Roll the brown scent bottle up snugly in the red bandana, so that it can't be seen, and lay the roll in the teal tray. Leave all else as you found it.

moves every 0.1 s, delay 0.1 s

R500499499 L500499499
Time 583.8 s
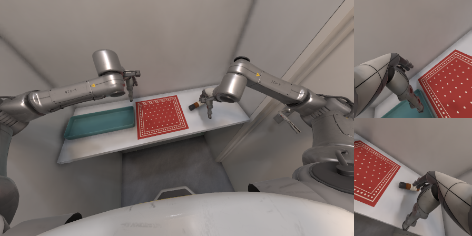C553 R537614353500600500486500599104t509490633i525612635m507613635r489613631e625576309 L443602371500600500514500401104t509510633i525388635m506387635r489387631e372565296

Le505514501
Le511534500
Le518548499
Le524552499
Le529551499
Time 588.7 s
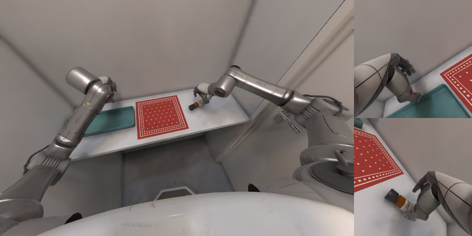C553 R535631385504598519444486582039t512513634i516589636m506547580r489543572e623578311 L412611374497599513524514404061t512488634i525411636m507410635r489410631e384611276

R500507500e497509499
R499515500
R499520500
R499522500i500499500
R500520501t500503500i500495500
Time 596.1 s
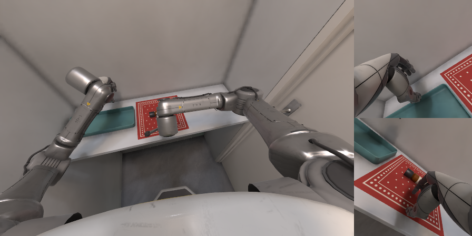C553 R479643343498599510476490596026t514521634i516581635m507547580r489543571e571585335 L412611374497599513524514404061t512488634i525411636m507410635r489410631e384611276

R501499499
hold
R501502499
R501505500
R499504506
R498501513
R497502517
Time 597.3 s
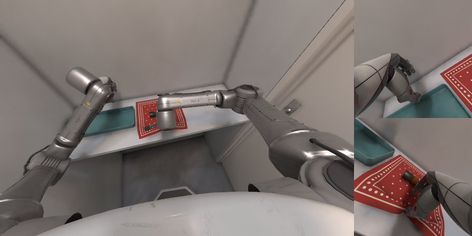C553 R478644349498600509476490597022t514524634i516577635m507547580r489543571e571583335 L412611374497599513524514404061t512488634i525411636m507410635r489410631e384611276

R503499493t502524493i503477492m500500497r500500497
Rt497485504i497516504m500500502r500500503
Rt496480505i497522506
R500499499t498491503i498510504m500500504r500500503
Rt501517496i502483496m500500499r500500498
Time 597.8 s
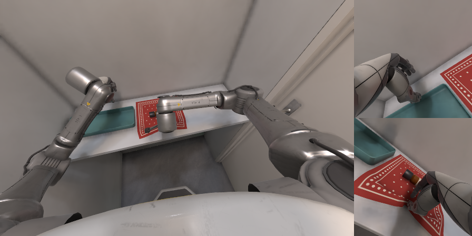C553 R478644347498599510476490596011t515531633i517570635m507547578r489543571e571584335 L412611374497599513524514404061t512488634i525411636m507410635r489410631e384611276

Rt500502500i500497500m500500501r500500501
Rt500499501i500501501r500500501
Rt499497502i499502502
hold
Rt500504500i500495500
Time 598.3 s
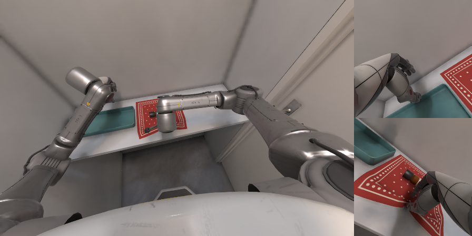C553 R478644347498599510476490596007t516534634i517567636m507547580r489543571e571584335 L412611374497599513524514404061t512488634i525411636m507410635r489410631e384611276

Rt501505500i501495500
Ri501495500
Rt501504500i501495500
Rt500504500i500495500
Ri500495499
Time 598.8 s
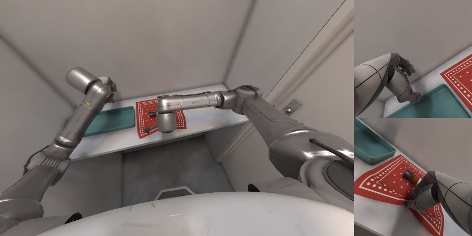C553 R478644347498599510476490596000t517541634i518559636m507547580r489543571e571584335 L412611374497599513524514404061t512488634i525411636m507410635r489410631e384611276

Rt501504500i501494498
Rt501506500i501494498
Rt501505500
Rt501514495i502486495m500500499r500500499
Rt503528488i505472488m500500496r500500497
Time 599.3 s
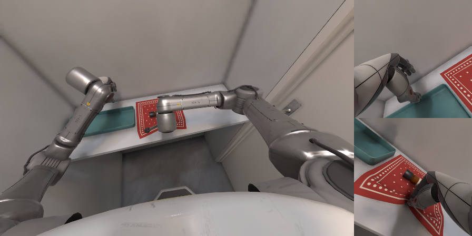C553 R478644347498599510476490596000t517542636i518558636m507547580r489543571e571584335 L412611374497599513524514404061t512488634i525411636m507410635r489410631e384611276

Rt505538480i508463479
Rt505538481m500500497r500500497
R501496498t505539481i507465480m500500497r500500497
R502493498t505539481m500500497r500500497e503500500
R502490496t505539480m500500497r500500497
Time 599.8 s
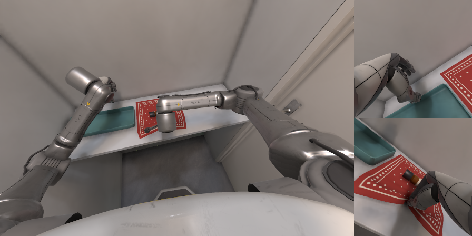C553 R478644347498599510476490596000t517541635i518555635m507547575r489543567e571583336 L412611374497599513524514404061t512488634i525411636m507410635r489410631e384611276

R502489495t505539481m500500497r500501497
R502490495t505539481m500500497r500501497
R501492496t505539481m500500497r500501497
Rt505539481m500501497
R501498499t505539481r500501498
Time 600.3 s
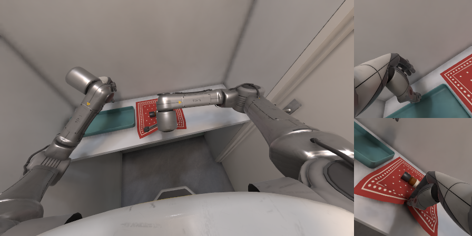C553 R479639346498599510476490596000t517542635i518555636m507547570r489545562e571582336 L412611374497599513524514404061t512488634i525411636m507410635r489410631e384611276

R501499499t505539481
Rt505539481r499502499
Rt505539481
Rt505539481
Rt505539481
Rt505539480
Rt505539480
Rt505539480
Rt505539481
Rt505539481
Rt505539480
Rt505539480
Rt505539480
Rt505539481
R501497499t505539481
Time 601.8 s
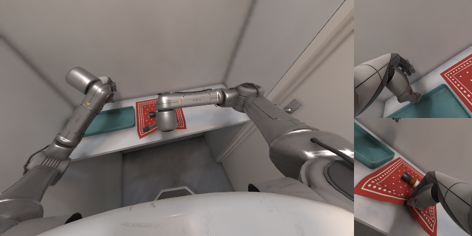C553 R479639345498599510476490596000t517542635i518555636m507548568r488547560e571582336 L412611374497599513524514404061t512488634i525411636m507410635r489410631e384611276

R501489500497500500500t505539480
R500479504494500499500t505539480
R497473513t505539480
R495471523t505539481e498483506
R494475529t505539481
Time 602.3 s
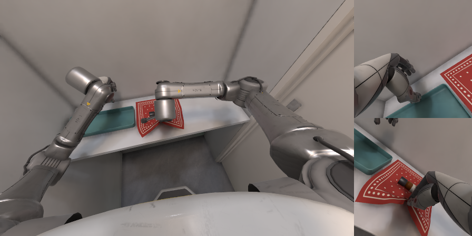C553 R478630349499600505476495597000t517542635i518555636m507548568r488547560e571576338 L412611374497599513524514404061t512488634i525411636m507410635r489410631e384611276

R493481534t505539480
R492489537t505539480
R491497537t505539480
R492508536t505539481
R493517532t505539481e491511498
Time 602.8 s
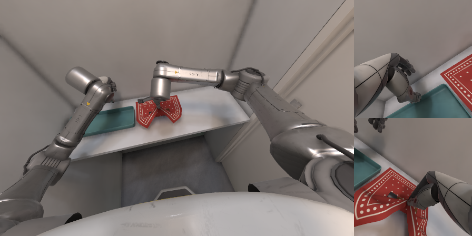C553 R473624368499600504476496597000t517542635i518555636m507548568r488547560e568570340 L412611374497599513524514404061t512488634i525411636m507410635r489410631e384611276

R495524524t505539480
R497527516t505538480
R499525509t505539480
R500520505t505538481
R500511503t503527487i504475487m500500502r501499502
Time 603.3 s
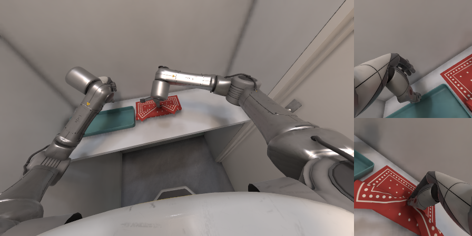C553 R471636378499600504476496597000t517542635i518555636m507548568r488547560e564575339 L412611373497599513524514404061t512488634i525411636m507410635r489410631e384611276

R500504503t500506496i500498498m500499507r501497507
R500500502t499491499i498512500m500499510r500498506
R500498502t498489500i497514500m500500507r500498508
R500496502t498488500i498515500m500500502
R500494501t499495500i499506500m500500502
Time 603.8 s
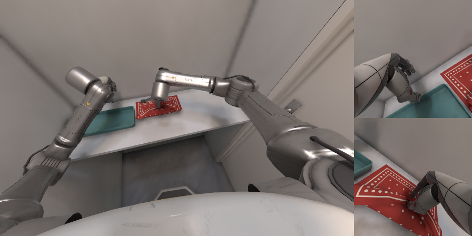C553 R470638380499600505476495597007t516534634i517567635m507547578r489544569e563576339 L412611373497599513524514404061t512488634i525411636m507410635r489410631e384611276

R500487500t500499500i500501500
R501480498t500504500m500500502r500500501
R503476493t501505500i501495500
R505476487t500504499i500496499e505492502
R507483475t501513496i502487496m500500498r500500498e508498500
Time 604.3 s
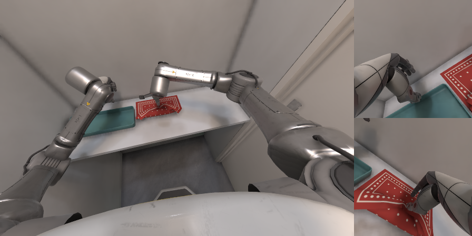C553 R470630379499600505476495597007t516534634i517568635m507547580r489543571e564572340 L412611373497599513524514404061t512488634i525411636m507410635r489410631e384611276

R509493463t500501500i500499500m500500501r500501500
R511499459t500504499i501496499m499500500r500500499
R511502462t500510497i501490497m500500497r500500497
R507509473t499496501i499504501m500500501r500500501
R504513484t499501500i500500501m500499500r500500501
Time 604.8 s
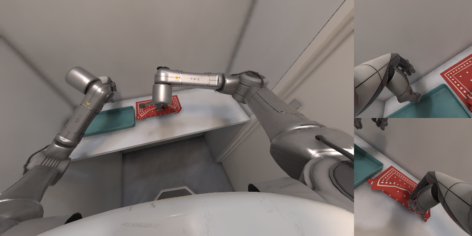C553 R475627362498600506476494597000t518544632i518557632m507547578r489544569e569572340 L412611374497599513524514404061t512488634i525411636m507410635r489410631e384611276

R502509493t499492503i499507503m500500502r500500502
Ri499504501
R501500499t499495501
hold
R501501500
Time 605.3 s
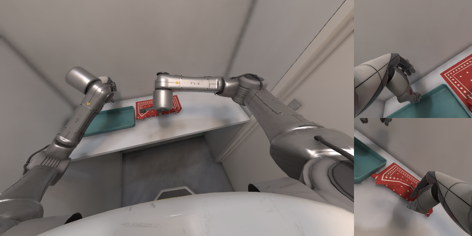C553 R475631359499600505476495597004t516536634i517565635m507547580r489544571e570574339 L412611374497599513524514404061t512488634i525411636m507410635r489410631e384611276

R500509503499500500500
R499517507
R497513513e496510497
R495504520
R494499527
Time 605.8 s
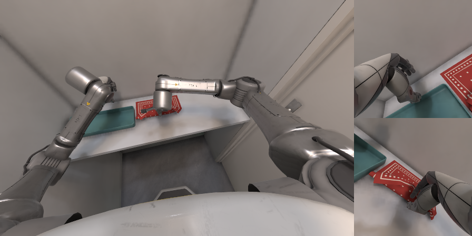C553 R474636364499600503476496597005t516535634i517565635m507547580r489544571e569577338 L412611374497599513524514404061t512488634i525411636m507410635r489410631e384611276

R493499531
R493501532
R493502533i499503501
R493500533
R494497530
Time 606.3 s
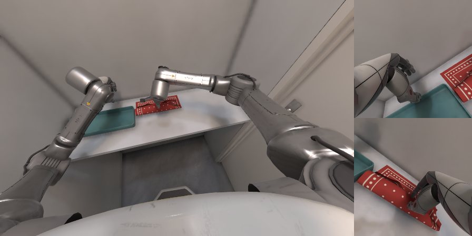C553 R470636381499600503476497597005t516535634i517566635m507547580r489544571e563575339 L412611374497599513524514404061t512488634i525411636m507410635r489410631e384611276

R496489518e491497501
R500482504i500499500e499496501
R505484483
R510491465
R513500455
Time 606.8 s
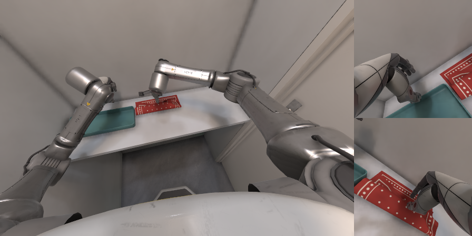C553 R469631383499600504476496597005t516535634i517565636m507547580r489544571e562572340 L412611373497599513524514404061t512488634i525411636m507410635r489410631e384611276

R512507456
R507513473
R502515492
R498510508e495508498
R496504518
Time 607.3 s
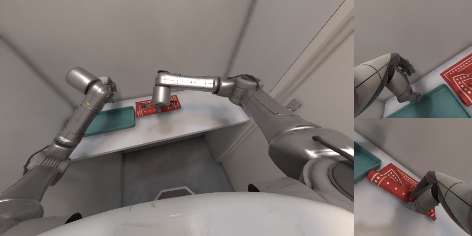C553 R472636370499600504476496597005t516535634i517565635m507547580r489544571e567575339 L412611374497599513524514404061t512488634i525411636m507410635r489410631e384611276

R495501524i500502500
R494502528i499505501
R494502529i499505501
R494500529
R494499529i500500501
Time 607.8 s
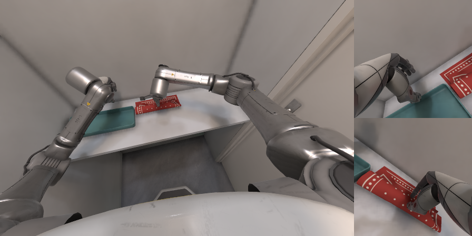C553 R469636384499600503476497597006t516535634i517566635m507547580r489544571e562574339 L412611374497599513524514404061t512488634i525411636m507410635r489410631e384611276

R494500529i500499500
R494503529e482503499
R495503528t500500501e483503499
R497493517e489497501
R500481503t500498501e499493502
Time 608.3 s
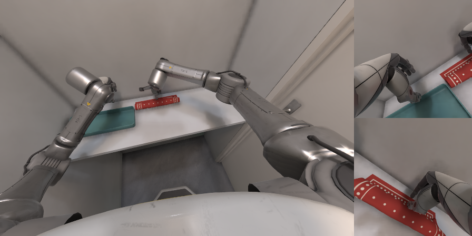C553 R465636399500600503476497597004t516536634i517565635m507547580r489544571e554573340 L412611374497599513524514404061t512488634i525411636m507410635r489410631e384611276

R504481485
R509490470
R510497464
R510500464
R509504464
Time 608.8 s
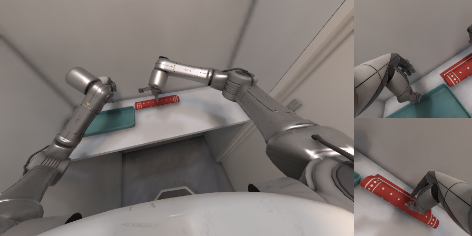C553 R468630388498600505476495597005t516535635i517565635m507547580r489544571e560571341 L412611373497599514524514404061t512488634i525411636m507410635r489410631e384611276

R509509465
R506513477
R503514493e500513496
R499510508
R496504519
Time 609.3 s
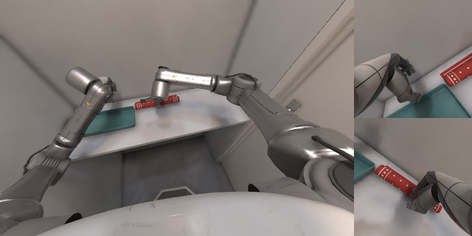C553 R470636378499600504476496597005t516535635i517565635m507547580r489544571e565575339 L412611374497599514524514404061t512488634i525411636m507410635r489410631e384611276

R494499526
R493499528
R493499529
R494499529
R494501530i499504501
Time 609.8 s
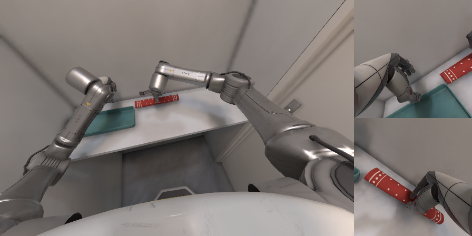C553 R467636392499600503476497597003t516535635i517562634m507547580r489544571e558573340 L412611374497599514524514404061t512488634i525411636m507410635r489410631e384611276

R494501528
R497492517i499504501
R500482505
R502483496503500501500i500501500e504497501
R503491490505500501500i500499500
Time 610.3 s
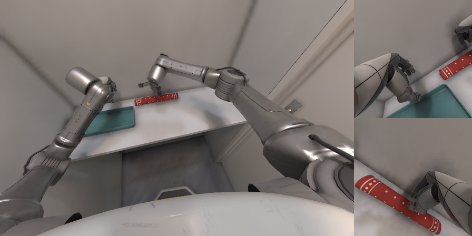C553 R465632401499600504476496597006t516535635i517567636m507547580r489544571e552570340 L412611373497599513524514404061t512488634i525411636m507410635r489410631e385611276

R505496485506500502500
R505497483507500502500
R504497485506500502500
R503497489505500501500
R502498494
